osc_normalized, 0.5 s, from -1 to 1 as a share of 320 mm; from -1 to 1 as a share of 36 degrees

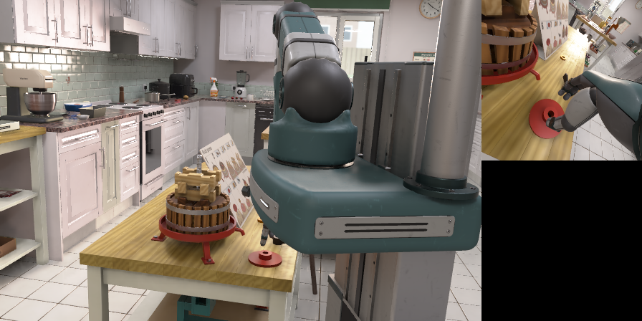R 24 -448 72, 18 -8 -98, -39 -92 0, 55, tips 15 12 124, 22 82 125, 4 82 125. Base. Camera 281 671 531, -15 -97 -21, -99 15 4

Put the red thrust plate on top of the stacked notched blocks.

[0.000, -0.002, -0.124, 0.000, 0.000, 0.000, -0.18, 0.000, 0.000, 0.000, 0.000, 0.000, 0.000, 0.000, 0.000, 0.000, 0.000, 0.000, 0.000]
